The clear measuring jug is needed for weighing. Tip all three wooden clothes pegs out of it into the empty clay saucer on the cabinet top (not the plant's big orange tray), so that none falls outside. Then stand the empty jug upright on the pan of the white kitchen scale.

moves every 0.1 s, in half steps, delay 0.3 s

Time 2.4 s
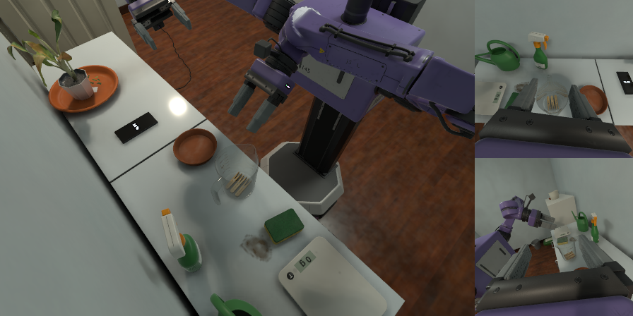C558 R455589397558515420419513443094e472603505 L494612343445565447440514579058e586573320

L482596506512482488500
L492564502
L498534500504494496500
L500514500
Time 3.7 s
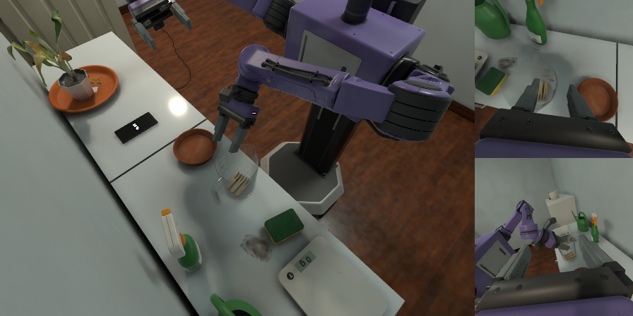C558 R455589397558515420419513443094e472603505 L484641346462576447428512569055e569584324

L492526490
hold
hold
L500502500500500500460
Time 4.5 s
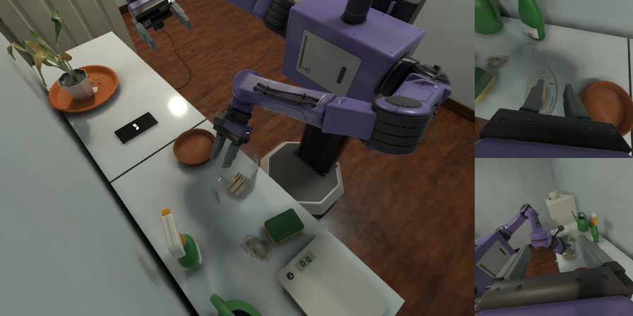C558 R455589397558515420419513443094e472603505 L481652342463576447428512569019e567590323

L500488500
L500474500
L500454500
L500442500
L500452500
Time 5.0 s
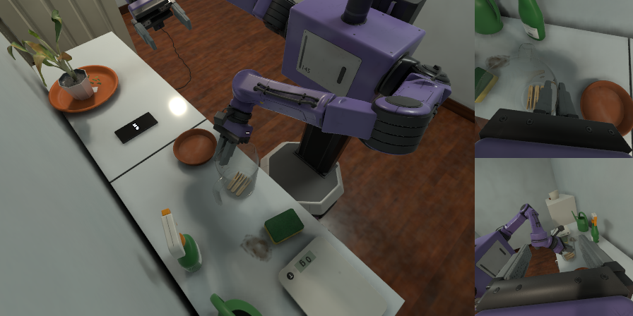C558 R455589397558515420419513443094e472603505 L481651342463576447428512569014e567589323

L500470500
hold
hold
hold
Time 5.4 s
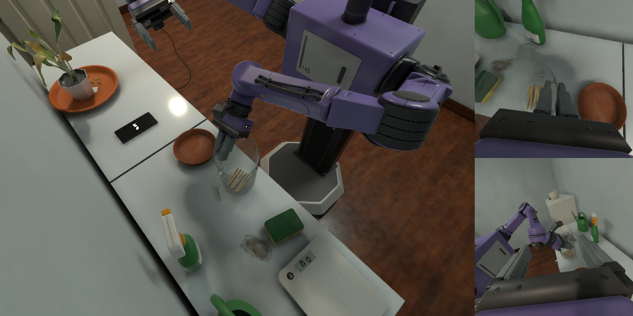C558 R455589397558515420419513443094e472603505 L481644342463576447428512569014e569586323

hold
L500492504504500500500
L496486508512502502500
L488474518524504504500
L482466526534506506500
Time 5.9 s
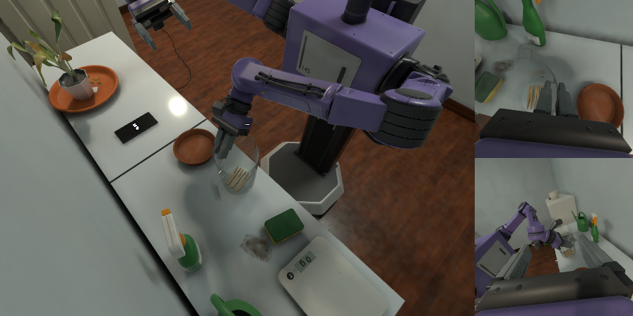C558 R455589397558515420419513443094e472603505 L481643342462576447428512569014e569586323

L474460534542508509500
L469460540546510509500
L465462546548510511500
L461466550550510511500
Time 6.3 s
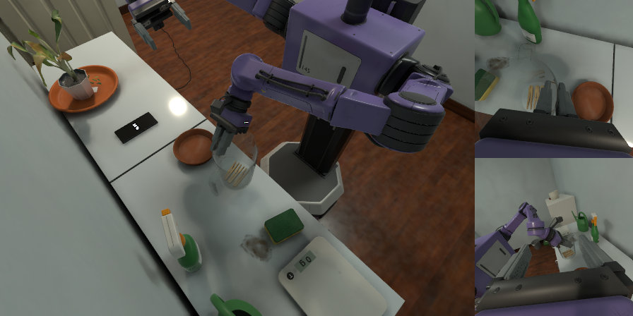C558 R455589397558515420419513443094e472603505 L479640344460580456429504570014e570587321

L459472553550510511500
L457476555550510511500
L455482557550510511500
L455486559550510511500
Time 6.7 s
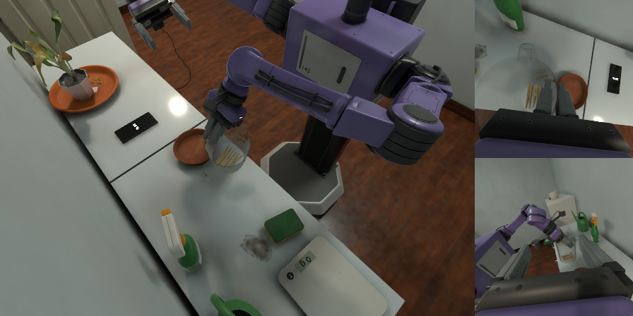C558 R455589397558515420419513443094e472603505 L473634352454587482433480572014e570594318

L453492561550510509500
L453498561552510509500
L453504561552510509500
L453508561552510511500
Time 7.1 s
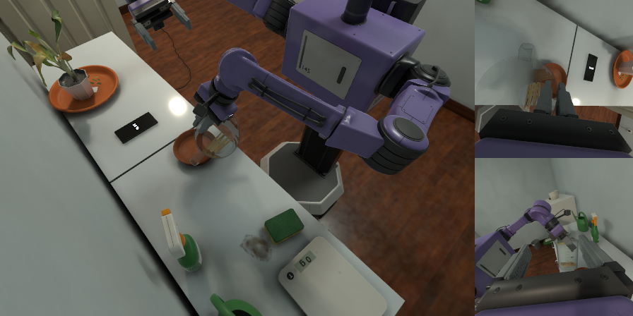C558 R455589397558515420419513443094e472603505 L466631360449586508439457567014e567602318

L453514559550510511500
L455518557550508511500
L455524555550508511500
L457530553552508511500
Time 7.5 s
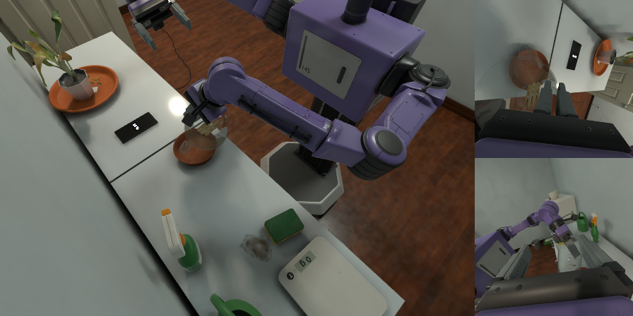C558 R455589397558515420419513443094e472603505 L459632370446577533445438555014e563612320

L459534551552510511500
L463538546552510511500
L468540538550510509500
L474540526550508509500
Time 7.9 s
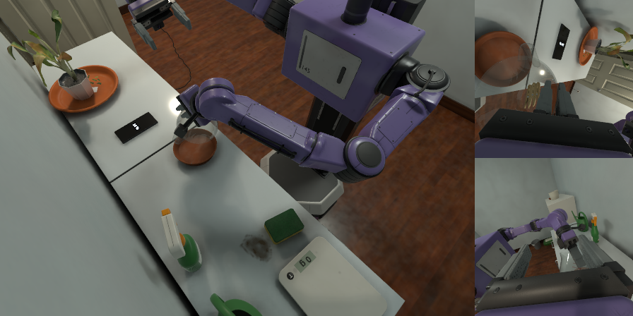C558 R455589397558515420419513443094e472603505 L452635378444563554451422539014e560625324

L482532506550504507500
L488522486550502505500
L494514470550500503500
L498508462548500503500
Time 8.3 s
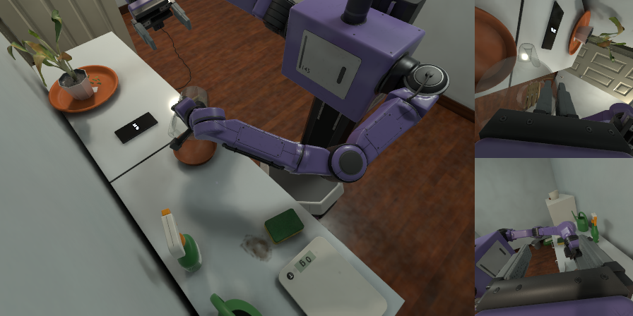C558 R455589397558515420419513443094e472603505 L447641384445543572456412519014e558637330

L500506462542500503500
L502504466536500500500
L502502474528500500500
L502502480522500500500
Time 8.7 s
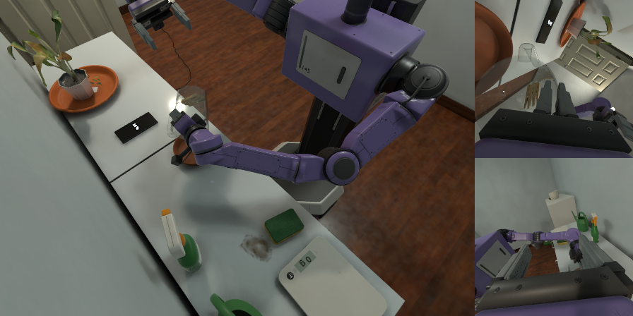C558 R455589397558515420419513443094e472603505 L446644379445522580458409496014e559645333

L500500484520500500500
L500500486518500500500e502506504
L500500486518500500500e502504502
L500500486516500500500
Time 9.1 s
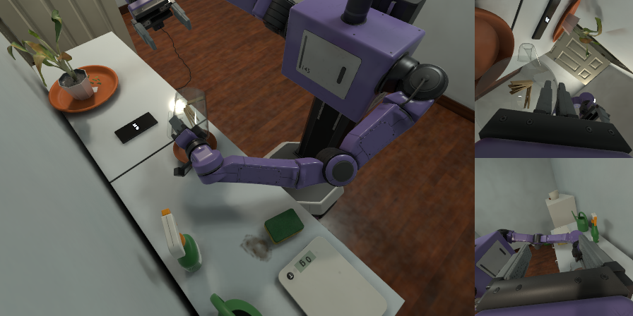C558 R455589397558515420419513443094e472603505 L446644375445509583459411482014e560648335

L502494488516500500500
L502488494516500500500
L502480500516500500500e502500498
L500474506516500500500e502496496
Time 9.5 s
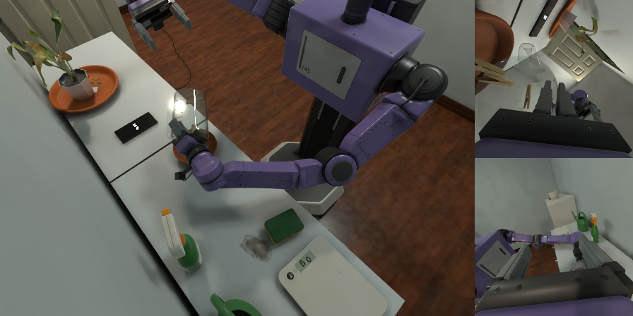C558 R455589397558515420419513443094e472603505 L446645373445502583459413474014e560649335

L500470510514500500500e500496496
L500464512512500500500
L502464514508500500500
L502462516508500500500
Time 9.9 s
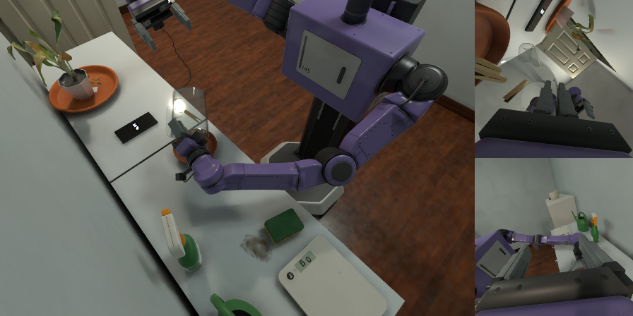C558 R455589397558515420419513443094e472603505 L446642373445495583459415467014e560649335

L502470514
L500476510506500500500
L500486506
hold
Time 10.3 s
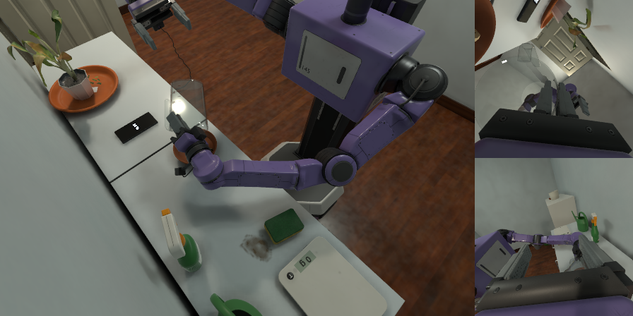C558 R455589397558515420419513443094e472603505 L446636375445491583459417463013e560648335

hold
hold
hold
hold
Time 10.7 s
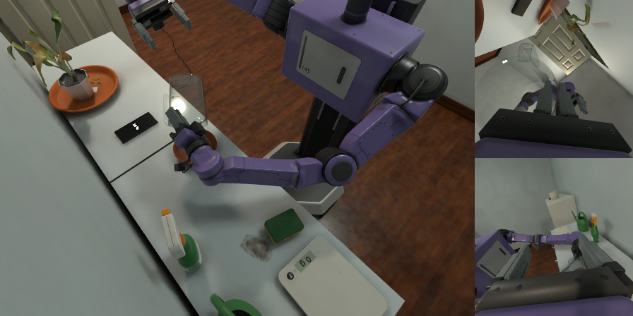C558 R455589397558515420419513443094e472603505 L446634376445490583459417462013e560648335

L506494492494500500500
L514488484488498498500
L526478468474498498500
L541470453464498496500
L553464439456498493500
L561464429452498493500
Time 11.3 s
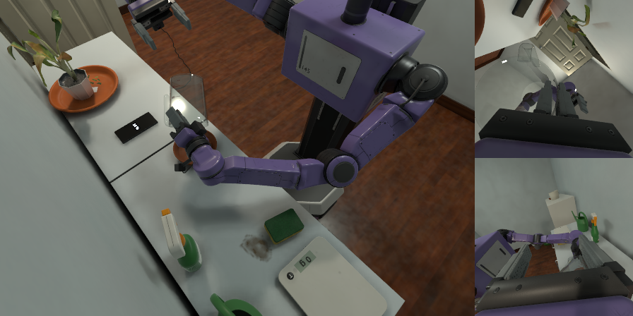C558 R455589397558515420419513443094e472603505 L447633374444495583459415466013e561647332

L567466421450498493500
L571468417448498493500
L575470413446498491500
L579474409446496491500
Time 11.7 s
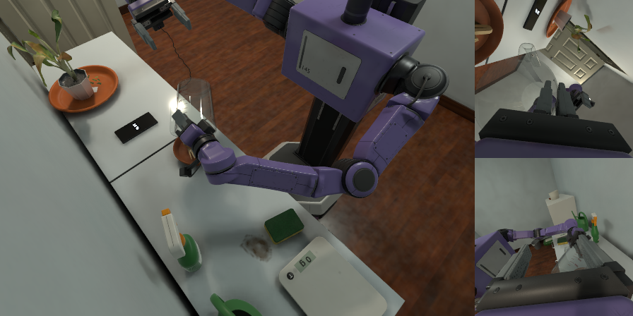C558 R455589397558515420419513443094e472603505 L456628364443517580456411487013e569639320

L581476405448496491500
L583480403448496493500
L585484401448498493500
L589488399448498491500
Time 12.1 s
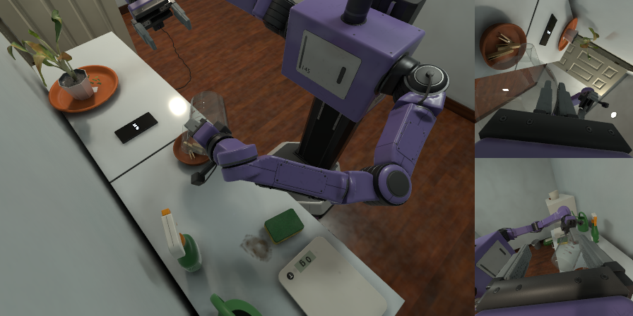C558 R455589397558515420419513443094e472603505 L467624351442541571453413512013e579627309

L591490397448498491500
L591494395448498491500
L591498395446498491500
L593500395446496491500
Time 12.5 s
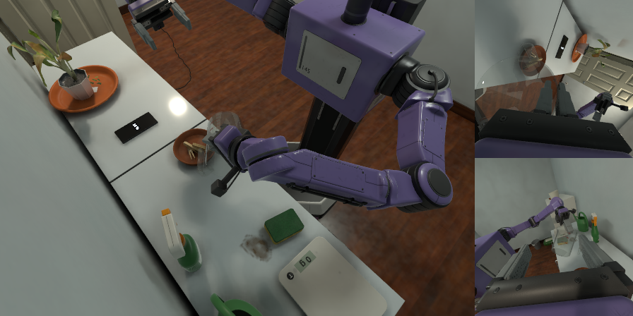C558 R455589397558515420419513443094e472603505 L481622335443561555449421535013e591617304

L593504395446496491500
L593508397448496491500e580476493
L591512397448498491500
L591516397448498491500
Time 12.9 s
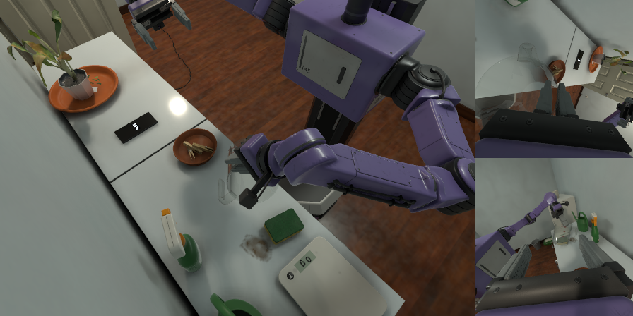C558 R455589397558515420419513443094e472603505 L495622319445576534446436554013e604610301

L589520399446498491500
L587524401446496491500
L585526403446496491500
L583530405446496491500
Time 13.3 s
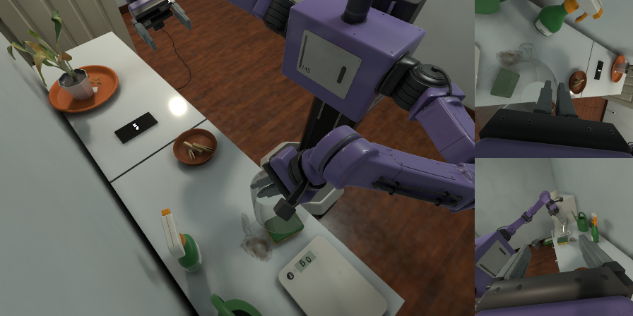C558 R455589397558515420419513443094e472603505 L507624306448584514443453567013e613608301

L581534409446496491500
L579538413448498491500
L575542417448498493500
L573546419450498493500
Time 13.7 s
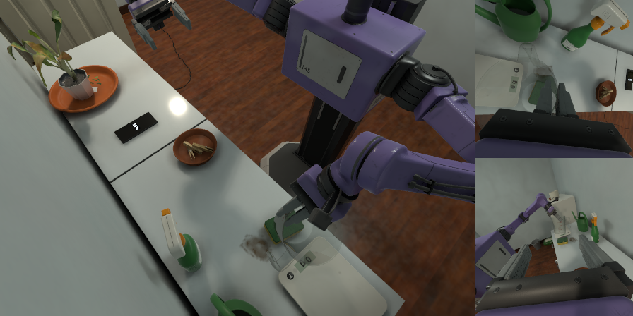C558 R455589397558515420419513443094e472603505 L522629289452586485439479577013e628607302

L571550419456496493500
L569552419464496494500
L559552429476498496500
L547550445
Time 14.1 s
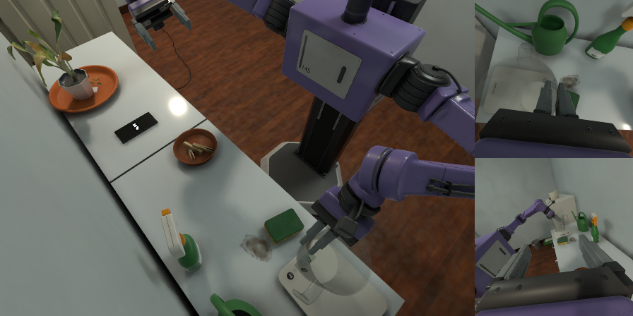C558 R455589397558515420419513443094e472603505 L533636276455580462438503579013e640610306

L528542466
L516534484
L506524494
L502516498
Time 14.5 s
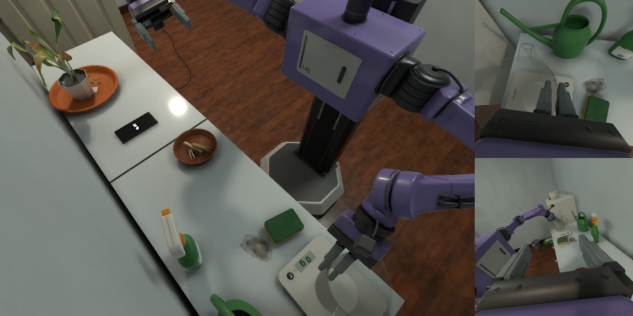C558 R455589397558515420419513443094e472603505 L541644267456577453438512577013e647613309

hold
L500504500498500500500
hold
L500500502
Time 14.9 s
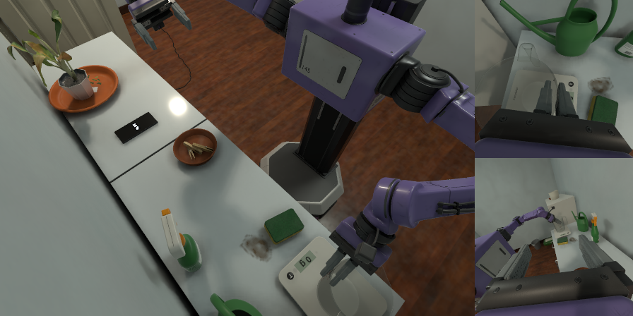C558 R455589397558515420419513443094e472603505 L542647266456577453438512577013e647613309

hold
hold
L500500500500500500536
hold
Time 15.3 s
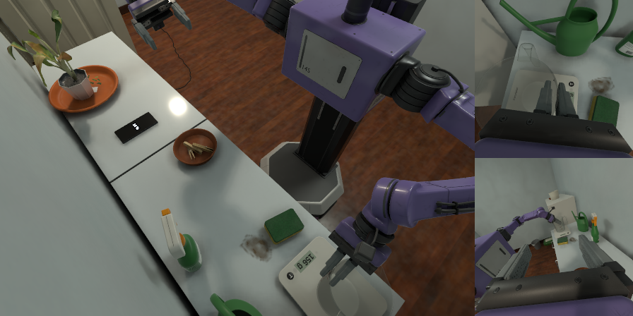C558 R455589397558515420419513443094e472603505 L542647266457577453438513577013e647613309

hold
hold
L504492504500500500505
L514478514
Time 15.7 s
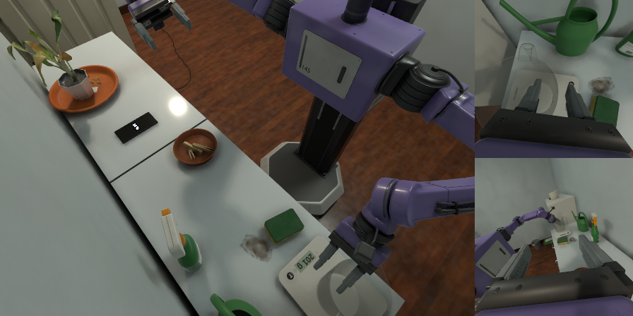C558 R455589397558515420419513443094e472603505 L542647266457577453438513577049e647613309

L526454528500500500520
L539426543
L547406551500500500520
L551396555
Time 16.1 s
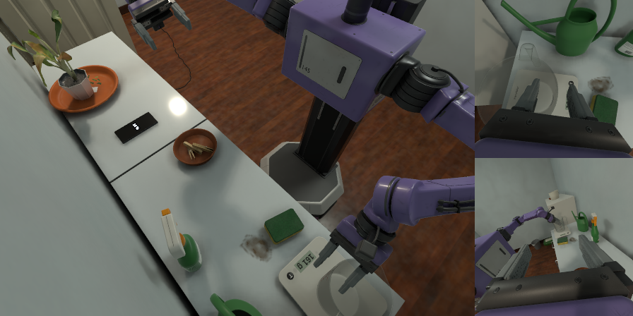C558 R455589397558515420419513443094e472603505 L543645267457577453438513577075e649613310

L545402551
L537418540
L526442528
hold
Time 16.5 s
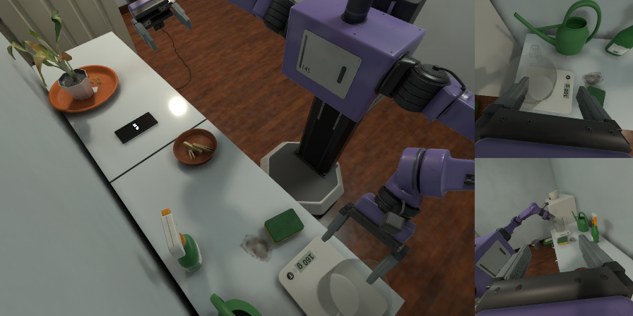C558 R455589397558515420419513443094e472603505 L551630275456576452438513577094e654613313

hold
hold
hold
hold
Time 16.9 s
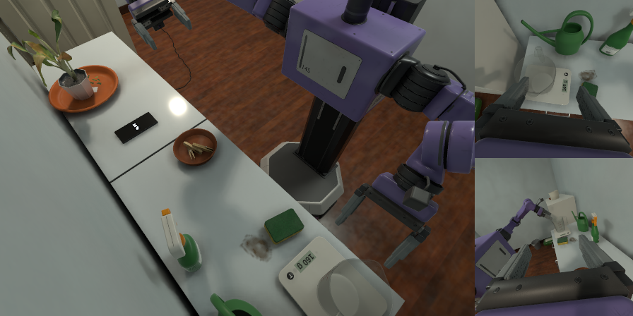C558 R455589397558515420419513443094e472603505 L554623279456576452438513577094e655612314

hold
hold
hold
hold
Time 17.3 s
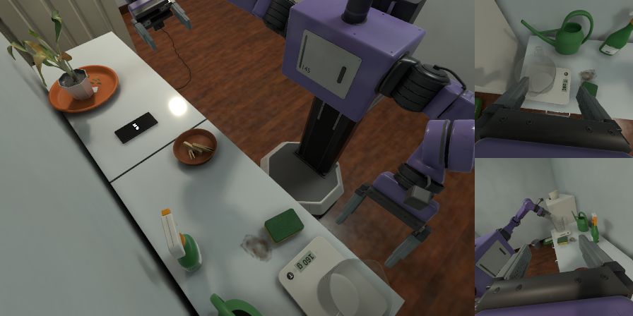C558 R455589397558515420419513443094e472603505 L554623279457577453438513577094e655612314

hold
hold
hold
hold
